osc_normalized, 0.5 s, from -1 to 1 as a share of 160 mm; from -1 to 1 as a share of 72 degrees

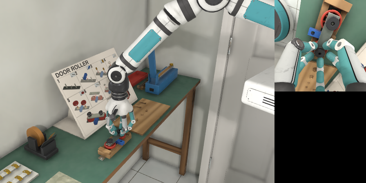R 548 399 49, 0 0 -100, 95 -30 0, 31, tips 0 -24 146, 22 -7 146, 14 19 147, -14 19 147, -22 -7 146. Camera -153 959 665, 65 -61 -44, -68 -73 1

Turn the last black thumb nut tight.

[-0.003, -0.002, 0.003, 0.000, 0.001, 0.780, 0.61, 0.000, 0.000, 0.000, 0.000, 0.000, 0.000, 0.000, 0.000, 0.000, 0.000, 0.000, 0.000, 0.000, 0.000, 0.000]
